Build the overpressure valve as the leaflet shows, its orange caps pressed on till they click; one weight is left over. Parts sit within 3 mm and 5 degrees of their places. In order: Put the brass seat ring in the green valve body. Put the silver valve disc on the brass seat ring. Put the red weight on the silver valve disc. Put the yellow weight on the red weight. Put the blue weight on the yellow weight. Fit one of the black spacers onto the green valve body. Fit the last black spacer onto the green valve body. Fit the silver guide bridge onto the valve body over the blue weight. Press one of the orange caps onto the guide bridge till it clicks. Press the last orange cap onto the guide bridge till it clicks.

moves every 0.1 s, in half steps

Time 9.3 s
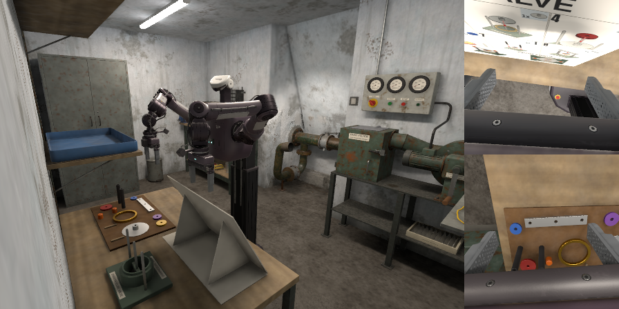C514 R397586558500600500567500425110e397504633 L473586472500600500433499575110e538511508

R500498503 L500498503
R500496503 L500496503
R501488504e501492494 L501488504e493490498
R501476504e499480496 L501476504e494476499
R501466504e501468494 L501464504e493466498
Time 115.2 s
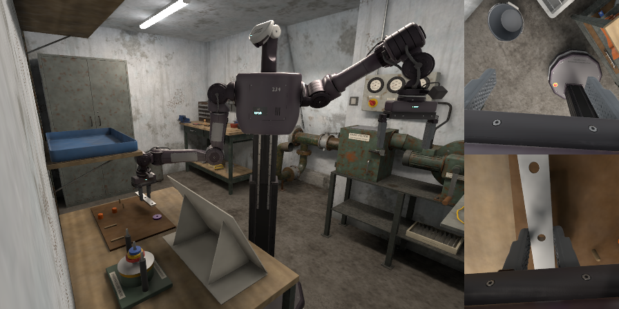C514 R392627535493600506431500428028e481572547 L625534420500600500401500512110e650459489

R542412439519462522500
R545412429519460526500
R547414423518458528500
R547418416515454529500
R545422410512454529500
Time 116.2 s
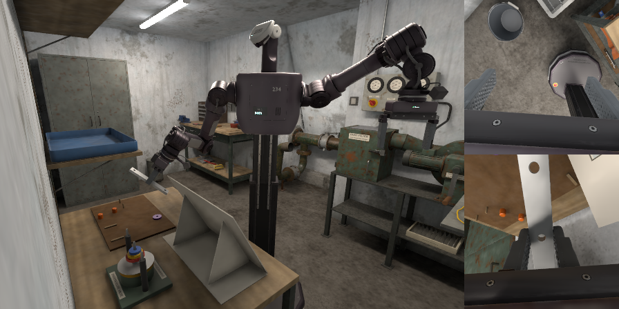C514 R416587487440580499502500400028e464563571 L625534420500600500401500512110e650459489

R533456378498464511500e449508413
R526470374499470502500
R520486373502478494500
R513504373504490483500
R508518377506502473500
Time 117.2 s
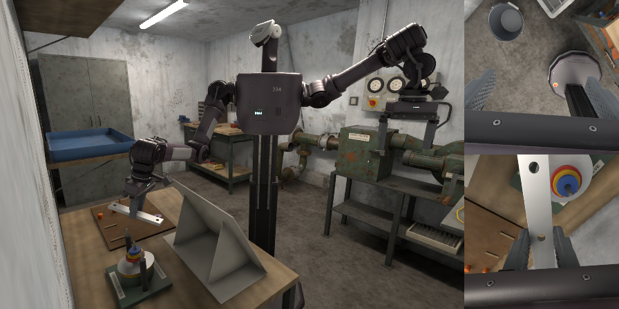C514 R425593426478597506475500403028e463559509 L625534419500600500401499512110e650459490

R512538481488580471500
R512536489486576474500
R510532492486568481500
R507530497490550489500
R503524499493534493500
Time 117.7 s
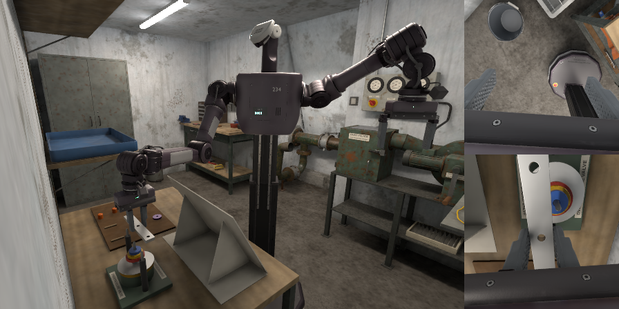C514 R428602423499600501424500435028e468558504 L625534420499600500401499512110e650459490

R502512501495518497500
hold
hold
hold
hold
R499500490
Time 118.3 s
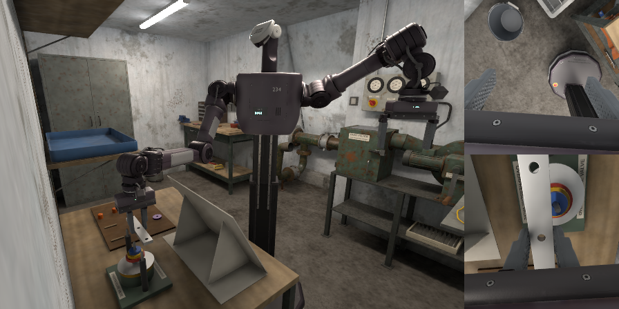C514 R428604423500600500421500439028e468558504 L625534420499600500401499512110e650459490

R496500476
R496500473
R497500479
R495498485
R498496489
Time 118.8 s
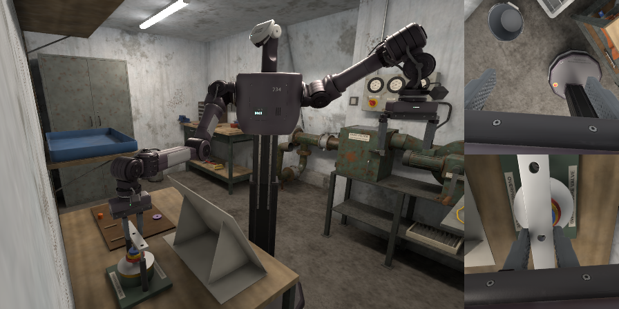C514 R427604416500600500421500439028e466554499 L625534419499600500401499512110e650459490

R499498494
R499498497
R500504500
R501514503
R501520503
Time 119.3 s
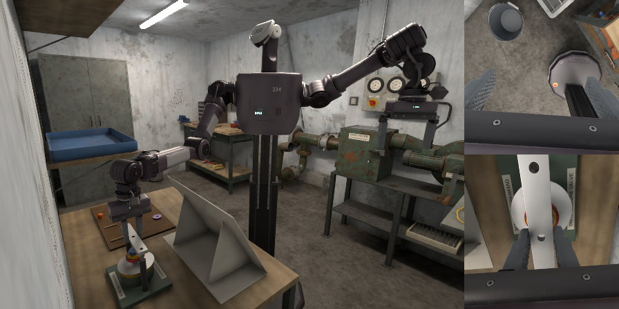C514 R427607415500600500421500439028e466553498 L625534420499600500401499512110e650459490

R501520503
R501524503
R500528504
R501518503
R501504503
